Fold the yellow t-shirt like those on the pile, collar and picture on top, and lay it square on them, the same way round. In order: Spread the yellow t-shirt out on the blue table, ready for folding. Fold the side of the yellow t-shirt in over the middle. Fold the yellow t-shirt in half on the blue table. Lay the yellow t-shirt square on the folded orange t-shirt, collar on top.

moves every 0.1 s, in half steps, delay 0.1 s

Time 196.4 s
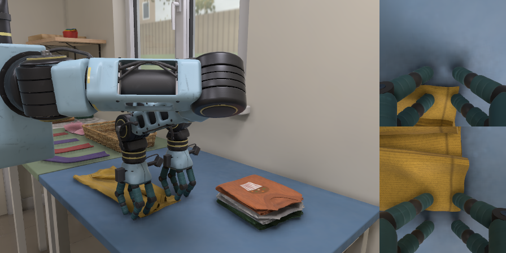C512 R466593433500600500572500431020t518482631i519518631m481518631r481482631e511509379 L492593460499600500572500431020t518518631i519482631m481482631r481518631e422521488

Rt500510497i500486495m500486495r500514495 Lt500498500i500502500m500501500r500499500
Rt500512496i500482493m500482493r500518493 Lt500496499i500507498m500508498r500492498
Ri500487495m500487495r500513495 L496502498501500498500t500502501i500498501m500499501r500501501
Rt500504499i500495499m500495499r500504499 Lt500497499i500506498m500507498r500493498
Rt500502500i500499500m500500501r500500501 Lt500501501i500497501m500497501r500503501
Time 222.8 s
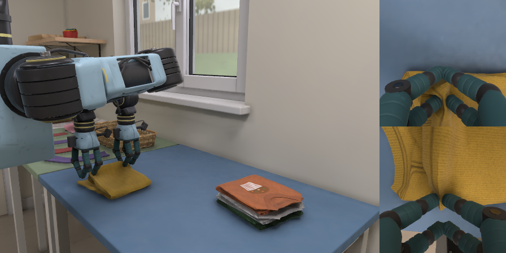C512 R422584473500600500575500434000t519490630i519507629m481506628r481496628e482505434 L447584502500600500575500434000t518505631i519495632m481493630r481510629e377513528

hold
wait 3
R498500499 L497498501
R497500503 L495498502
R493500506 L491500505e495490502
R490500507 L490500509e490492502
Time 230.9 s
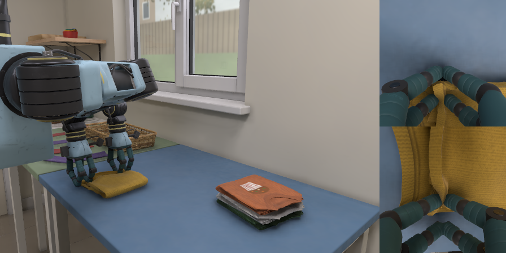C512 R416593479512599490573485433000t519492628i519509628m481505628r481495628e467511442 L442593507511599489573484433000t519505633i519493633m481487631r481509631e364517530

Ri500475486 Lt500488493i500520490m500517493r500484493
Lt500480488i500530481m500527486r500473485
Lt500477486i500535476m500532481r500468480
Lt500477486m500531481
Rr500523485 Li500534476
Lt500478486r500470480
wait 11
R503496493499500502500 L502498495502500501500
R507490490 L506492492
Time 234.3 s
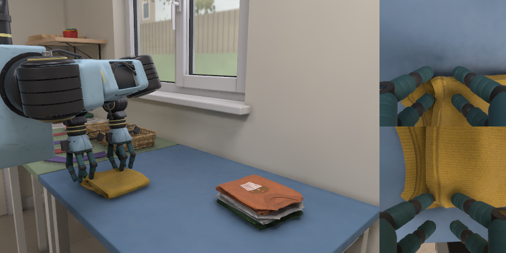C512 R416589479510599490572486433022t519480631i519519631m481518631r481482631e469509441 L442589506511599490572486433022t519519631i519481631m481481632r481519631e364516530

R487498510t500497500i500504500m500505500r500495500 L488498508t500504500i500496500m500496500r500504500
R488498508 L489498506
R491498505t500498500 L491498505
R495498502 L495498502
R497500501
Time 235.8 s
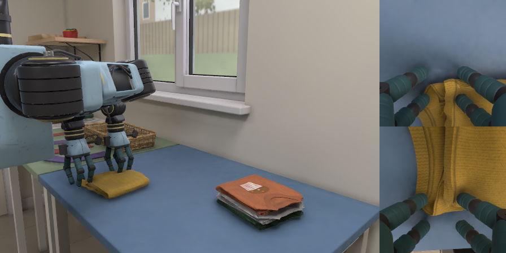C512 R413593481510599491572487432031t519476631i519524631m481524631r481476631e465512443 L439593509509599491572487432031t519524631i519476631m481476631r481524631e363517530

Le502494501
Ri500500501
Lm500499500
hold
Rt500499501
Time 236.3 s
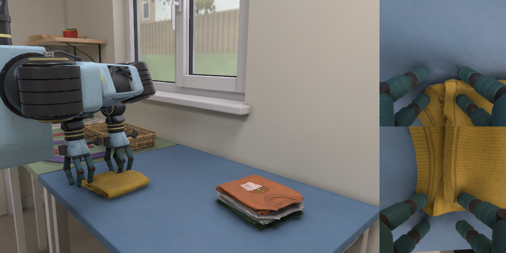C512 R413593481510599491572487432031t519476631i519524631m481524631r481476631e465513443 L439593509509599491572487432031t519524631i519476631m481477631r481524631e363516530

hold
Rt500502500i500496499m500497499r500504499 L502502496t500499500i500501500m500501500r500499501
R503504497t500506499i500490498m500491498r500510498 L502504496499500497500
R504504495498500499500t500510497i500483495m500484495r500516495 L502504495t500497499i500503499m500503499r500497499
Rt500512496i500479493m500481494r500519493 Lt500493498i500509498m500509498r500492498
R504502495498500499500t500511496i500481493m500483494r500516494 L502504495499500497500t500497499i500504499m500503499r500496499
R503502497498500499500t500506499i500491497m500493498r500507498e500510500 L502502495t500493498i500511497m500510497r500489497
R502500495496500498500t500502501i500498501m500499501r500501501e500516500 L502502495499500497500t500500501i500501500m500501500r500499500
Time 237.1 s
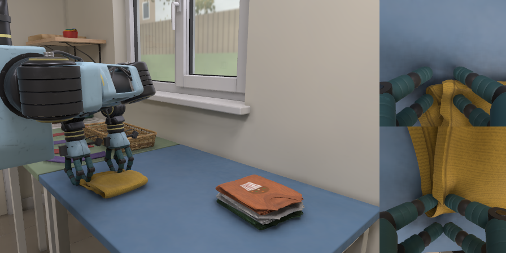C512 R414594481511599490572486432003t519488628i519507626m481507626r481494626e465513443 L440593508511599490572485432020t519519630i519482630m481482630r481520630e363516530

R502500496t500500501i500501502m500502502r500498502 L502502495499500497500t500494499i500509498m500509498r500490498
R502500495497500497500t500499501i500502502m500502502r500498502 L502500495497500497500t500502501i500497501m500497501r500502501
R504500495497500497500t500497501i500505502m500505502r500495502 Lt500495499i500507499m500507499r500493499
R502500495497500497500t500497502i500507503m500506503r500493503 L502500496497500497500t500501501i500497502m500498502r500500502
R502500495497500497500t500497502i500508503m500507503r500493503e498510499 L502500496497500497500t500497499i500504499m500504499r500496499
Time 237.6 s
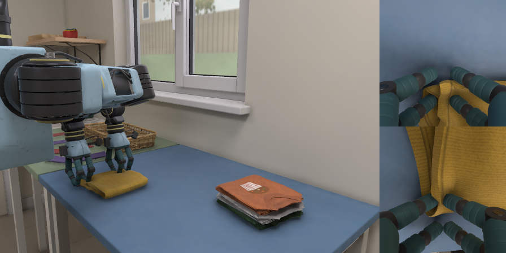C512 R414593481512599488572483432004t519487629i519508628m481509628r481492628e465515443 L440593508513598488572483432013t519516630i519487629m481485629r481516629e362517530

R502500495495500496500t500499501i500503502m500501501r500499501 L502502495495500496500t500500501i500497502m500499502r500500502
R502502495495500496500t500504499i500494499m500492498r500508498 L502502495495500496500t500497499i500505498m500506498r500495498
R504502495495500496500t500509496i500485494m500483493r500517493 Lt500499501i500499501m500501501r500499501
R504502495t500513494i500480490m500478489r500521489 L502502495497500497500t500497499i500506498m500506498r500495498
R504502495t500513494i500480489m500480489r500520489 L502502495t500492497i500512495m500514495r500487495
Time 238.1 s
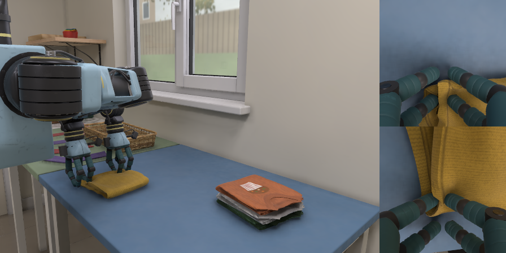C512 R415593480516598485571479433001t519489629i519507628m481506628r481494628e463516443 L441593507515598485571478433007t519513630i519489629m481487630r481513630e361517530

R503502493t500512495i500482490m500483491r500517491 L502502495t500500501i500500501m500501500r500500501
Rt500515493i500477486m500478487r500522487 L502502495t500496499i500505498m500507497r500493498
R502502495t500516492i500475485m500477486r500523486 L502502495t500501502i500495503m500495502r500505502
R502502495m500477485r500523485 Lt500496499i500505499m500507498r500494498
Rt500517492 L502502496t500501502i500496503m500499502r500500502
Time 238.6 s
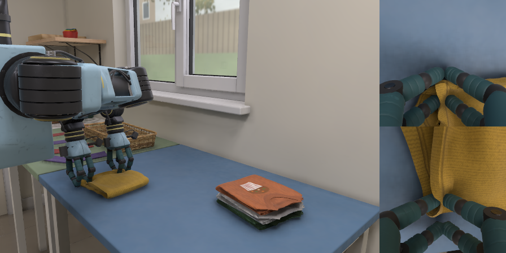C512 R415594479516598485571478433000t519490629i519507628m481505628r481495628e464516443 L441594506516597484571477433000t519509630i519493629m481490629r481511629e361517530

L502502496t500496498i500505498m500506498r500494498
Lt500501500i500498501m500498501r500502501
Lt500495498i500508497m500508497r500493498
Ri500475484m500476485 Lt500498502i500501502m500497502r500504502
hold
Lt500497501i500502501
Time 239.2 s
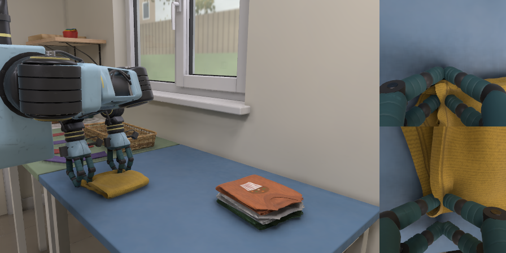C512 R415594479516598485571478433000t519490629i519507628m481505628r481495628e464516443 L441593506516597484571477433000t519507631i519493631m481490630r481511630e361517530

Rr500524485 Lt500494500i500505500m500497501
Lt500493499i500506500
Li500507499
Lt500489494i500516492m500512496r500489496
Lt500481489i500527483m500524488r500477489
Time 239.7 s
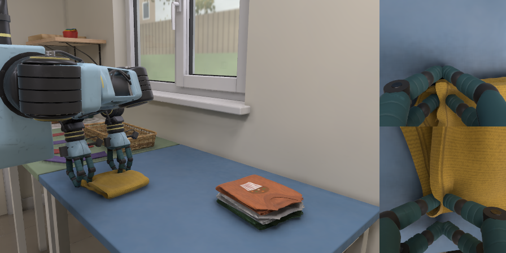C512 R415594479516598485571478433000t519490629i519507628m481505628r481495628e464516443 L441593506516597484571477433000t519505633i519493633m481490630r481511630e361517530

Lt500475484i500535475m500531481r500469482
Lt500476485
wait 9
Lr500470481
hold
hold
R501500498 L501500498
R501496498 L501498498
R502492496 L501494498
R502488496 L499488497502500501500
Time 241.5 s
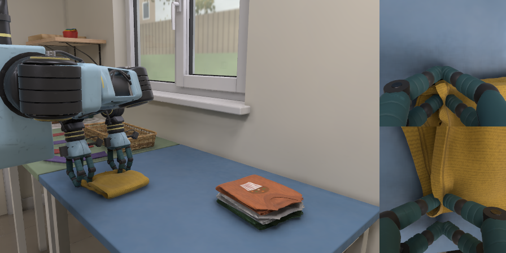C512 R416593479516598485571478433000t519490629i519507628m481505628r481495628e464515443 L442593506516597484571477433000t519504632i519494632m481493630r481510630e361517530

R502484496m500476484 L499484497504500502500
R502482496502500501500 L502482496
R502480495 L502480495504500502500
R502478495503500503500 L504476495
R504476495503500503500 L504474495503500503500
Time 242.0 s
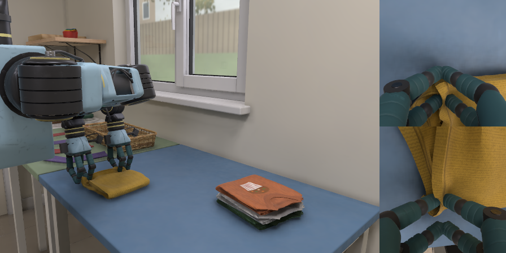C512 R416590479515598486571479433000t519490629i519507628m481505628r481495628e466513442 L442590506515598486571479433000t519504632i519494632m481493630r481510630e361516530

R505474494503500503500 L505474494503500503500
R506476492503500503500 L504476491505500504500
R506476492503500503500 L504476491505500504500
R505478494503500503500 L506478492
R505480494503500503500 L505480494503500503500
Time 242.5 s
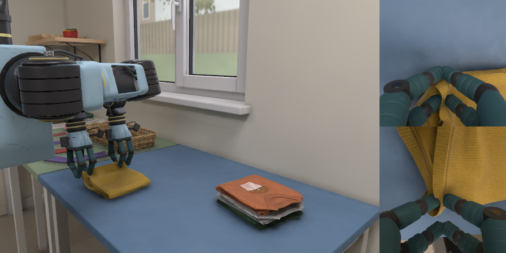C512 R417585478513598488571483432000t519490629i519507628m481505628r481495628e470510441 L443585505513598488572483432000t519504632i519494632m481493630r481510630e364514530

R502486495
Ri500474484 L502492496
hold
hold
hold
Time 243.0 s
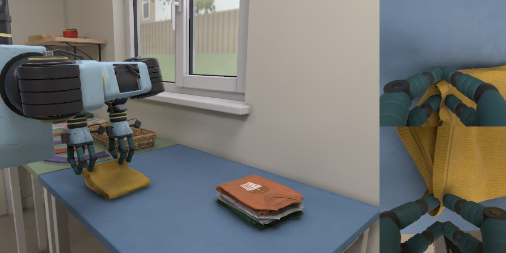C512 R417583478511599489572484432000t519490629i519506629m481505628r481495628e471510440 L443583505512599489572484432000t519504632i519494632m481493630r481510630e364513530

R502494496502500501500 L502494496
R502490495 L502490495501502503500
R503486493 L503486493
R503484493502500501500 L505484494503500503500
R505482494503500503500 L505482494
R505480494 L505480494504500502500
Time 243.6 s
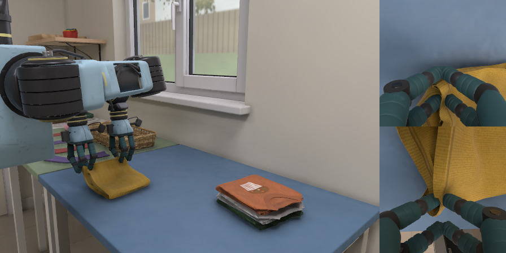C512 R418581477511599490572485432000t519490629i519506629m481505628r481495628e473509440 L444581504510599490572485432000t519504632i519494632m481493630r481510630e366512530

R505480494503500503500 L505478494
R505478494 L503476493503500503500
R506476492503500503500 L503476493
R506474492 L505474494503500503500
R505472494 L505472494
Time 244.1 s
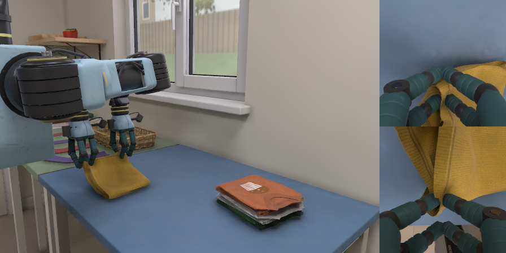C512 R419576476509599492572488432000t519490629i519506629m481505628r481495628e476506438 L445576503509599492572488432000t519504632i519494632m481493630r481510630e368510530

R505470494502500501500 L505470494503500503500
R505468494503500503500 L505468494
R505468494 L505468494503500503500
R505466494503498503500 L504466495
R504464495 L504462495503498503500
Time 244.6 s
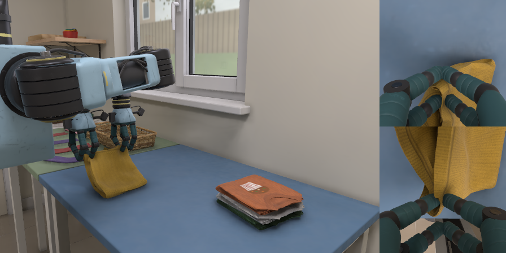C512 R420569475506600494572491432000t519490629i519506629m481505628r481495628e479503435 L446570502507600493572491431000t519504632i519494632m481493630r481510630e370507529

R504460495503498503500 L503460497503498503500
R506458496t500518491 L503458497503498503500
R507456494503498503500 L503456497503498503500
R507456494504496502500 L503454497503496503500
R507456494504496502500 L503456499504496502500
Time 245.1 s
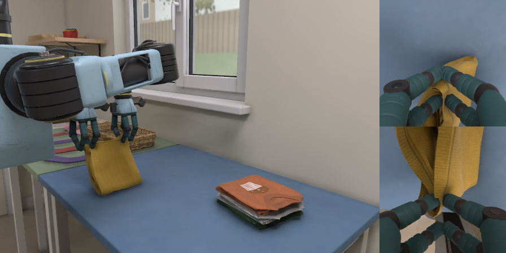C512 R421561475504600496574494433000t519490629i519506629m481505628r481495628e482499433 L447561502504600495573494432000t519504632i519494632m481493630r481509630e372503529

R508456497504494502500 L502456501504494502500
R506458496501494503500 L502458501503494503500
R508462497501494503500 L501460503503494503500e507476494
R509464500501494503500 L502464505501494503500
R507468503502492501500 L500468509501492503500
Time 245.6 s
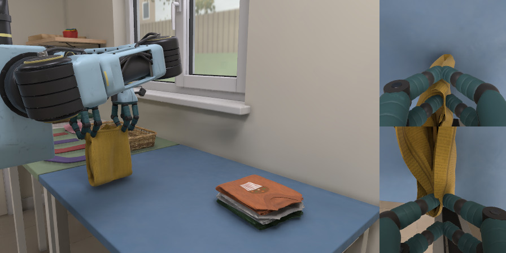C512 R423552475503600498576496436000t519490629i519506629m481505628r481495628e484496431 L447552503503600498576496436000t519504632i519494632m481493630r481509630e373499528

R508468508502490501500 L498468514502490501500
R508470512502488501500 L497470523502488501500
R510472517501486503500 L494470528502486501500
R510472522501484503500 L492472533501484503500
R510474526502482501500 L492474538501482503500
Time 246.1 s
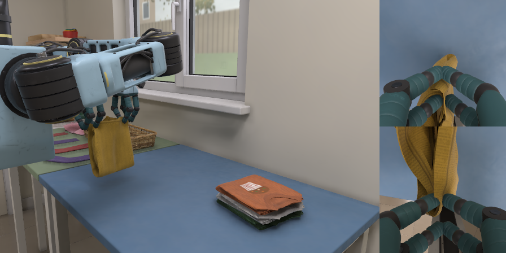C512 R425546478501600499582498442000t519490629i519506629m481505628r481495628e483495431 L446546508502600498582497442000t519504632i519494632m481493630r481509630e371496528

R509474528502482501500 L490474542501482503500
R508476530502480501500 L489476545502480501500
R509478533502480501500 L486476546502480501500
R511480535502478501500 L485478548502478501500
R512482538502478501500 L485480548502478501500
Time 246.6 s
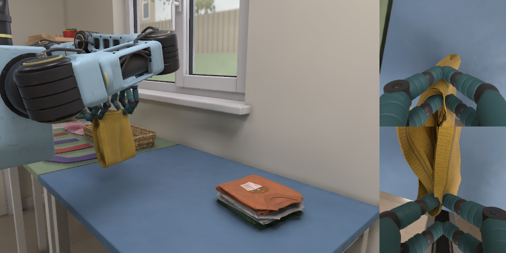C512 R427541484501600499588499453000t519490629i519506629m481505628r481495628e481494432 L444541517501600499588498453000t519504632i519494632m481493630r481509630e369495528

R512482538502478501500 L487482549502478501500
R512484538500480500500 L487484549502480501500
R512484538500480500500 L485486548501480503500
R512486538502480501500 L484486545501480503500
R511488535502480501500 L485488544502480501500
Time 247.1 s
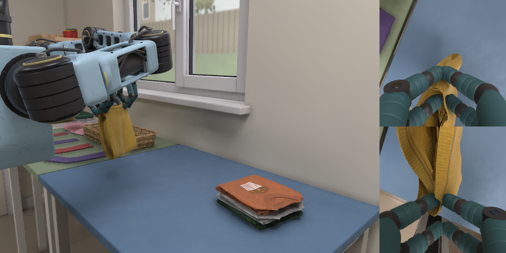C512 R429538493500600499595499467000t519490629i519506629m481505628r481495628e477494435 L441538528500600500594499467000t519504632i519494632m481493630r481509630e366495528

R509490533502480501500 L487488540502480501500
R508490530503482499500 L487490538500482500500
R507492527503484499500 L488492532500484500500
R505494518 L491494520
L496496509
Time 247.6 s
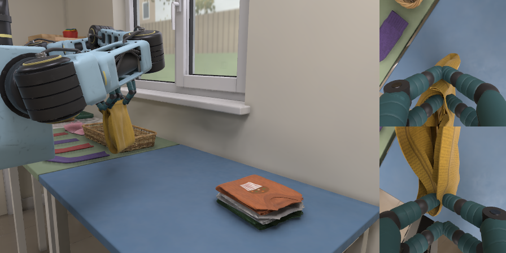C512 R431535501500600500598500482000t519490629i519506629m481505628r481495628e472493437 L438535538500600499598500482000t519504632i519494632m481493630r481509630e363495528

hold
hold
hold
hold
hold
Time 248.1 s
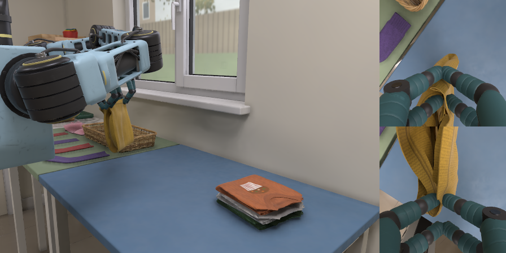C512 R432535502500600500599500483000t519490629i519506629m481505628r481495628e471493437 L438535539500600500598500483000t519504632i519494632m481493630r481509630e363495528

hold
hold
B501500497
B503500489
B507499478
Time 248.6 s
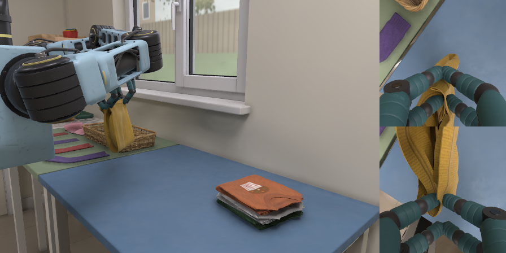C512 R432535502500600500598500482000t519490629i519506629m481505628r481495628e472493437 L439535538500600500598500482000t519504632i519494632m481493630r481509630e366495529

B510498466
B513498456
B516498447
B519497440
B520496433
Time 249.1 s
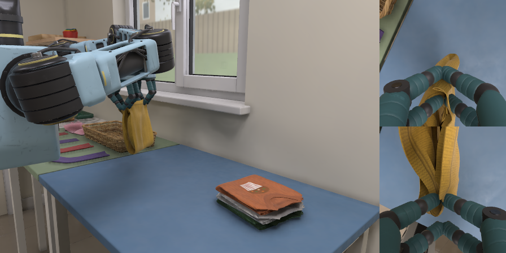C512 R453535497500600500594500467000t519490629i519506629m481505628r481495628e483493426 L465535533500600500594500467000t519504632i519494632m481493630r481509630e394495535

B521496428
B522496425
B523496423
B523496423
B523496424
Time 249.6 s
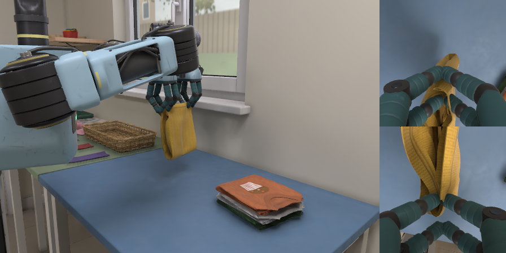C512 R486535482500600500581500442000t519490629i519506629m481505628r481495628e495493404 L508535512500600500581500441000t519504632i519494632m481493630r481509630e441495535

B522496428
B520496432
B518497439
B516497446
B514498455
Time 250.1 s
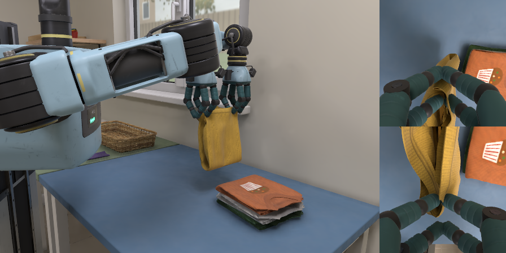C512 R512535460500600500563500423000t518490629i519506629m481505628r481495628e500493384 L541535484500600500563500423000t519504632i519494632m481493630r481509630e481495523

B511499465
B507499476
B504499487
hold
hold
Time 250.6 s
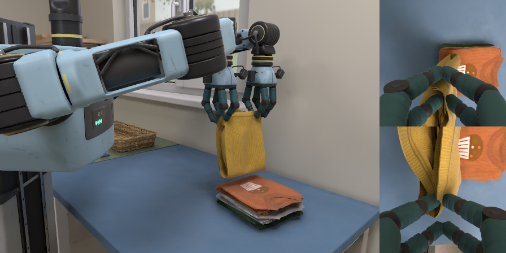C512 R520535450500600500555500417000t518490629i519506629m481505628r481495628e501493377 L552535470500600500555500417000t519504632i519494632m481493630r481509630e493495518

hold
hold
hold
hold
hold
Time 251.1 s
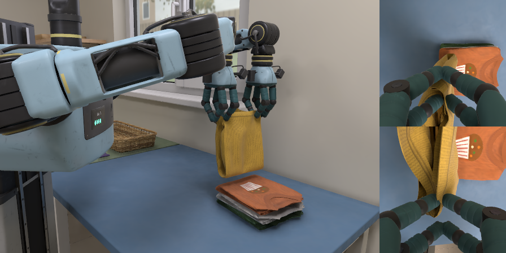C512 R520535450500600500555500417000t518490629i519506629m481505628r481495628e501493377 L551535471500600500555500417000t519504632i519494632m481493630r481509630e493495518

hold
hold
R495500502 L495500502
R493502506 L490500507
R490502509 L487502510
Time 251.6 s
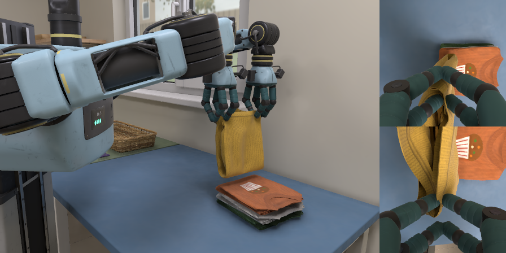C512 R520535450500600500555500417000t518490629i519506629m481505628r481495628e501493377 L551535471500600500555500417000t519504632i519494632m481493630r481509630e492495518

R488502512 L486502511
R488504512 L487502514500498500500
R488504512500498500500 L487504514
R488506512 L487504514
R488506512 L487506514
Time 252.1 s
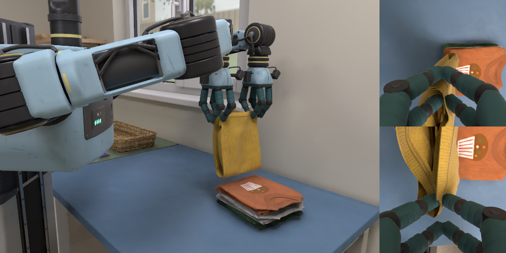C512 R518536453500600500556500417000t518490629i519506629m481505628r481495628e500494380 L549536474500600500556500417000t519504632i519494632m481493630r481509630e490496521

R488506512 L488506512
R489506510 L488506512500498500500
R490508509 L489506510
R490508509 L490508509
R490510507 L490508507
